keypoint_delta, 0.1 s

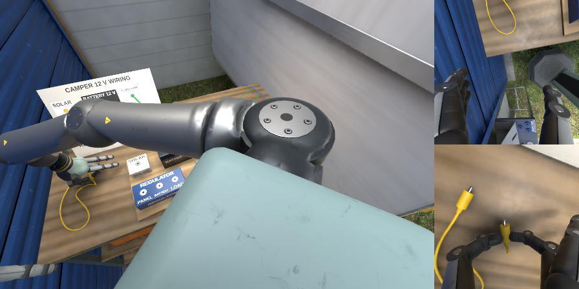R -508 662 317, 1 99 16, 75 -11 65, 7, tips 0 -14 128, 23 104 128, 0 11 130, -23 104 128. L -438 460 0, -15 99 7, 98 15 11, 126, tips 0 76 145, 23 -74 147, 0 -74 147, -23 -74 147. Base. Head -63 54. Camera 680, 0 81 59, 100 0 0

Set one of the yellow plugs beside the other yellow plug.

R497508501506500507495501497t500514492i500500500m500477484r500500500 L500500500 B500500500
